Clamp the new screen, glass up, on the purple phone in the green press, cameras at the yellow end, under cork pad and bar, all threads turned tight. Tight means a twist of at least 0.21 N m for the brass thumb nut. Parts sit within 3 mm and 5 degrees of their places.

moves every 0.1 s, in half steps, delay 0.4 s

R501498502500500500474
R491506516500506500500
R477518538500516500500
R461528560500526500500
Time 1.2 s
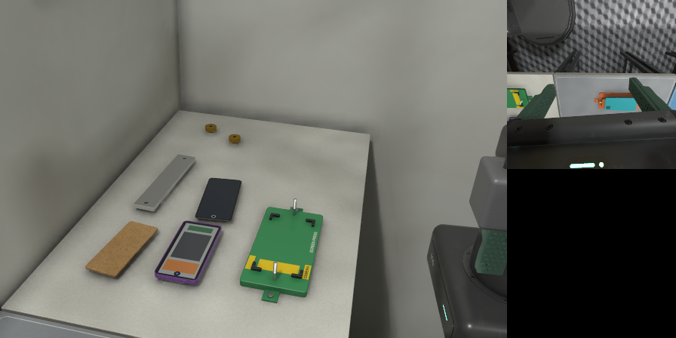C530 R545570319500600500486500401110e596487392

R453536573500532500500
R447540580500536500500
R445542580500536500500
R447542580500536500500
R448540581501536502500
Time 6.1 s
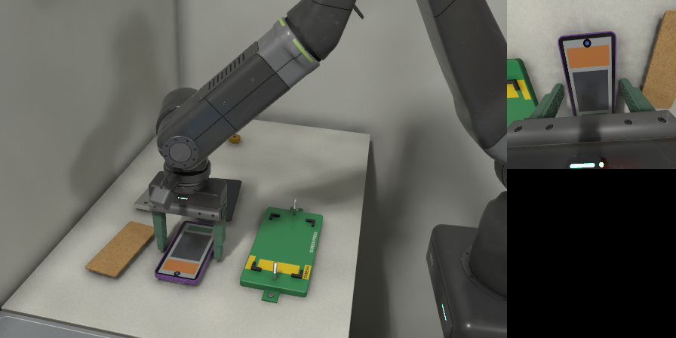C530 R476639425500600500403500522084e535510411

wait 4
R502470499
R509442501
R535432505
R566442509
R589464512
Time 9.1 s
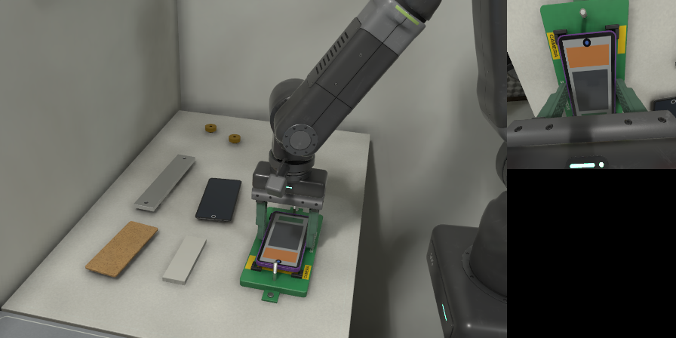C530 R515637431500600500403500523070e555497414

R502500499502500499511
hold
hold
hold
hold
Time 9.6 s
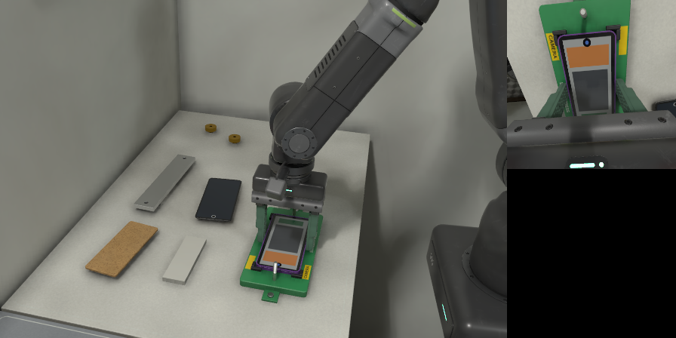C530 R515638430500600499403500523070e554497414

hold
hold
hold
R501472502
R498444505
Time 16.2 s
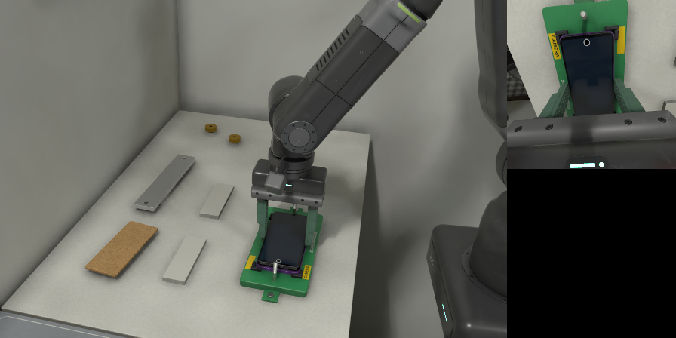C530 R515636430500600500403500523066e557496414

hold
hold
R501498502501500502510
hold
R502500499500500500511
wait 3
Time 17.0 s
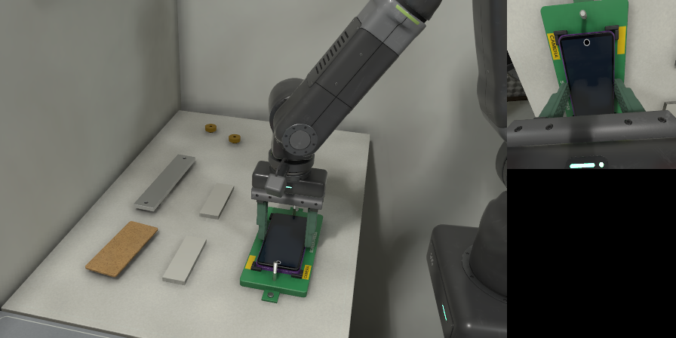C530 R515637431500600500403500523066e556496414

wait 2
R500472500
R496446499500500500493
R470440498500502500500
R439452496500504500500
R415474493500506500500
R404492491500506500500
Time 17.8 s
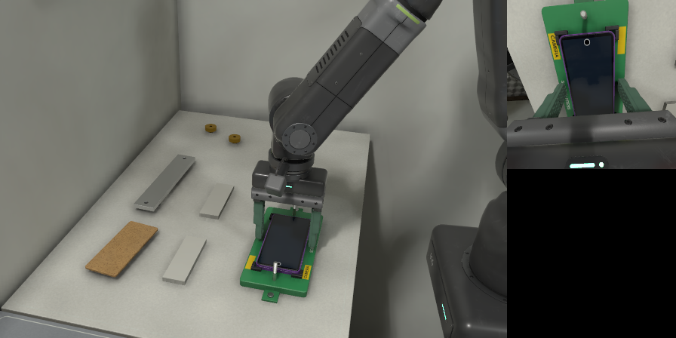C530 R515635430500600500403500523077e558496414

R402500491500506500500
R402500491500508500500
R402500491501508502500
R404500491501506502500
R404498491501506502500
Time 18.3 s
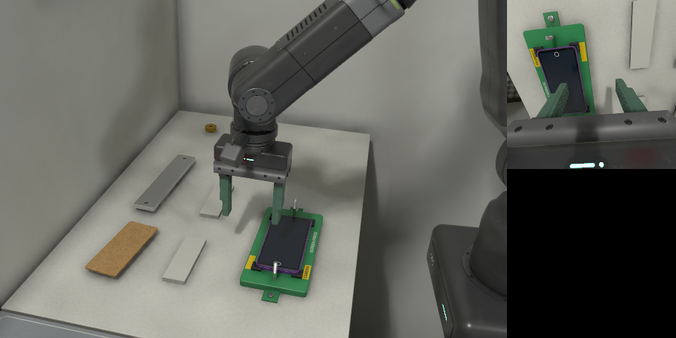C530 R498625429500600500404500527070e557496413

R402498491499506503500
R404498493498506501500
R411500493500506500500
R428500495501506502500
R452498495
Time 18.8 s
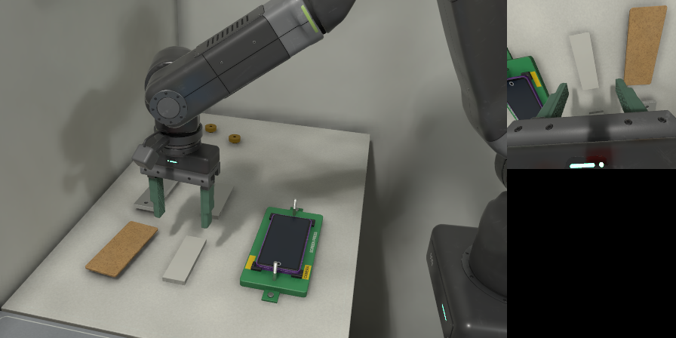C530 R471625427500600500406500533070e540506412

R477496500
R494498500
hold
hold
R504522505
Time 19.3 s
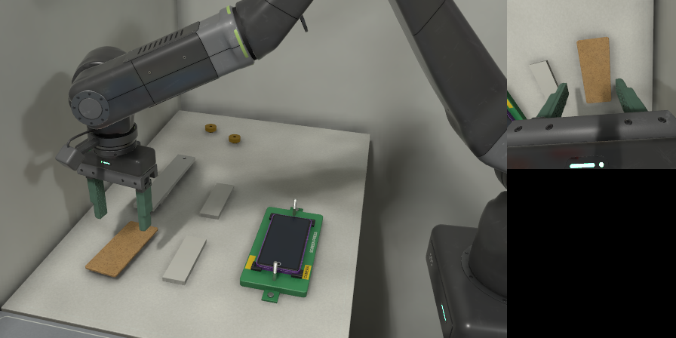C530 R450625425500600500407500538070e528518411

R503544509500498500500
R503554509500496500500
R504550507500496500500
R504540505
R503530503
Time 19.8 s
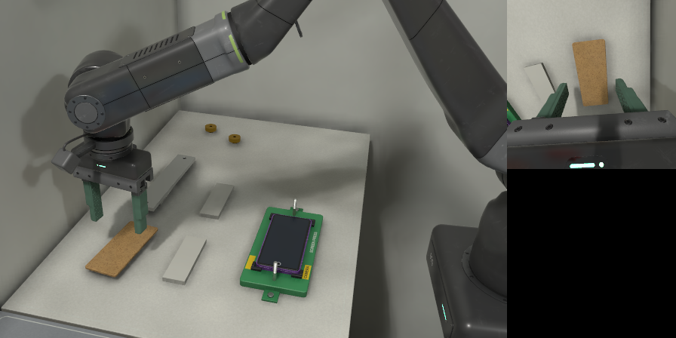C530 R449628425500600500407500538070e526519411

R503516501
hold
hold
hold
R502498499500500500481
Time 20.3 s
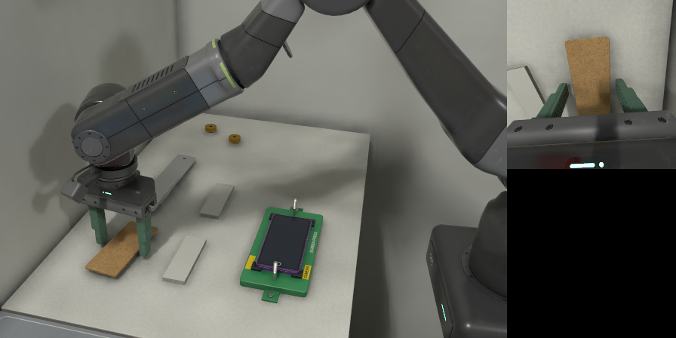C530 R449640427500600500407500536070e522524412

hold
hold
hold
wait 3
R502498499500500500494
hold
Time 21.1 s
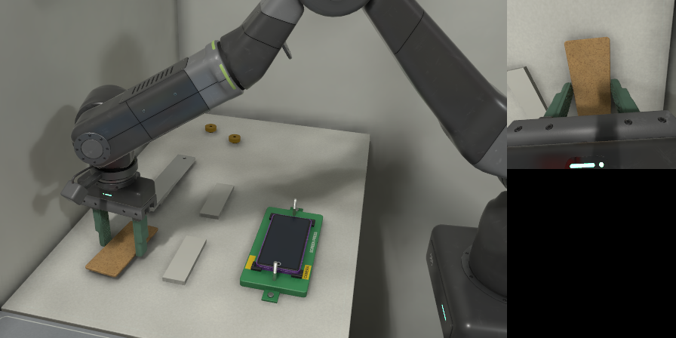C530 R449640427500600500407500536055e521525412

hold
R501498502
R503482501
R504454501
R523436500500498500500
R554438503500496500500
R582456506500496500500
R599478506500496500500
R608494505500494500500
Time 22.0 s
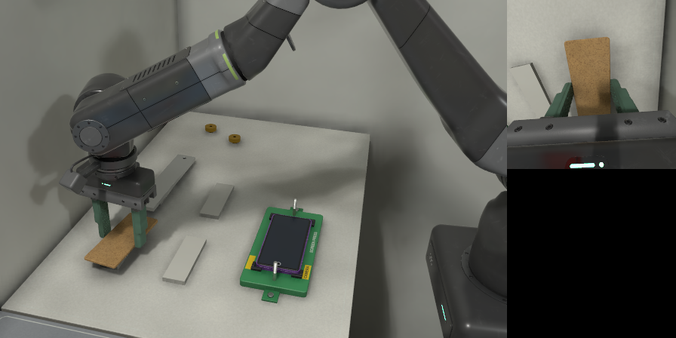C530 R450633427500600500407500536055e523522412

R608500505500494500500
R608500505499494498500
R608498505499494498500
R608498505500494500500
R608498505500494500500
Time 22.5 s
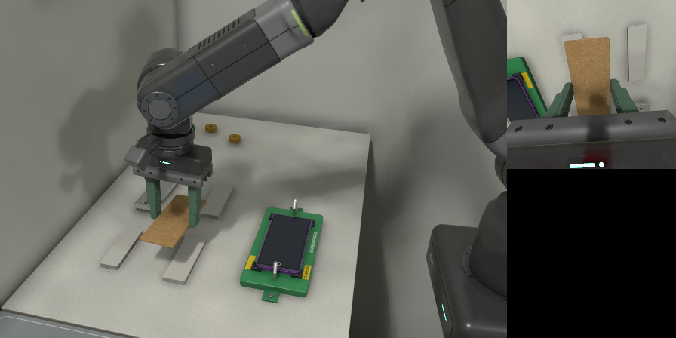C530 R473626428499600500405499531055e540507413

R604504507499494498500
R599512506501496497500
R575522504502496499500
R540532501
R515532501
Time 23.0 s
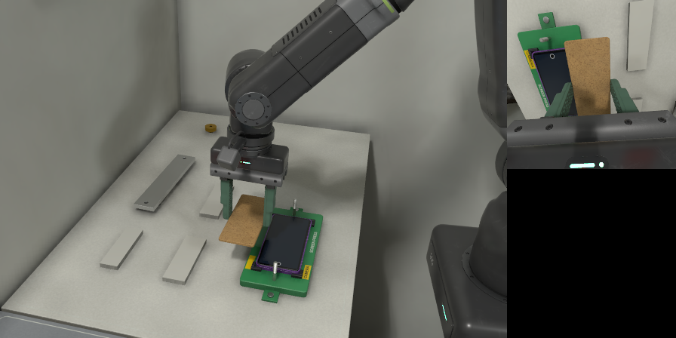C530 R502626429499600500403499526055e557496413

R504518501
hold
hold
R500504500
R500512500
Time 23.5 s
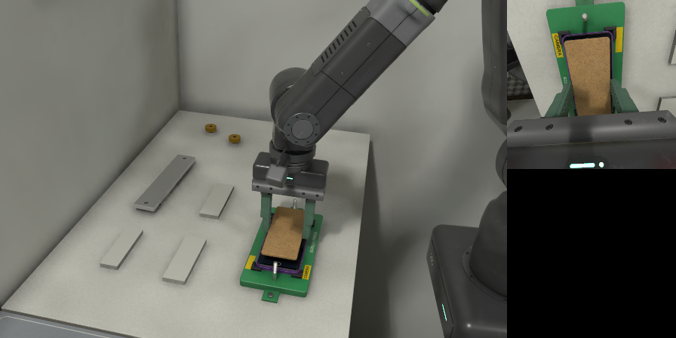C530 R515633430500600500403500523055e560494414

R500514500
R502512499
R502508499
hold
hold
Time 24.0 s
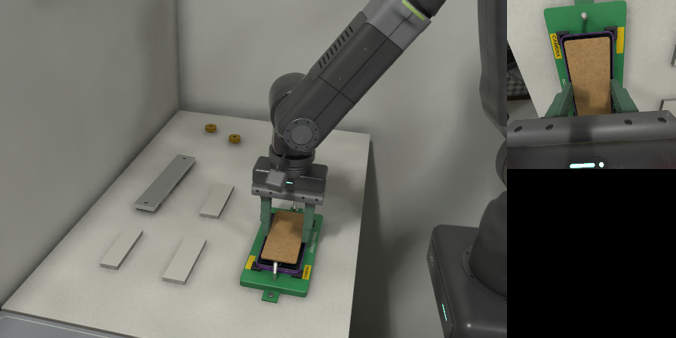C530 R515635430500600500403500523055e558495414

R502498499500500500510
hold
R502498499500500500512
hold
hold
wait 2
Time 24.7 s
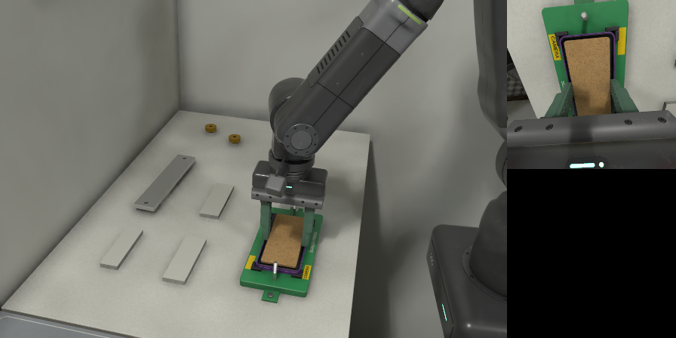C530 R515636430500600500403500523055e556496414

hold
R501468502
R497436503500500500487
R482420515
R462426530500502500500
R436452547500504500500
R418478558500504500500
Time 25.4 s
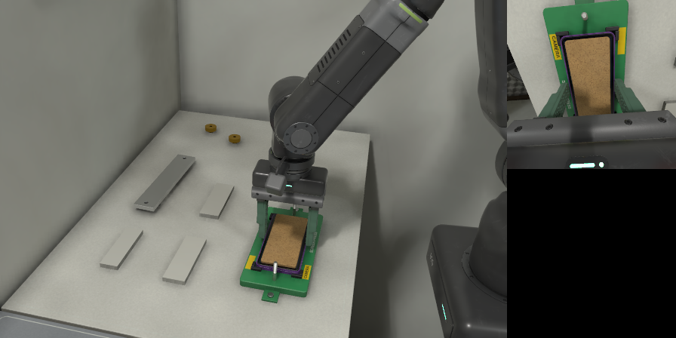C530 R515634430500600500403500523067e559495414

R410490563500504500500
R410492565500504500500
R412492564500506500500
R412490564
R412490564501504502500
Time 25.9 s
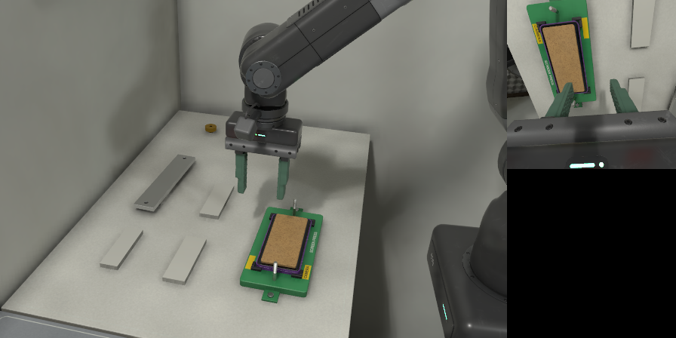C530 R502619440500600500403500525054e563493418

R412490564501504502500
R411490562501506502500
R417492560
R434494548501504502500
R455494535
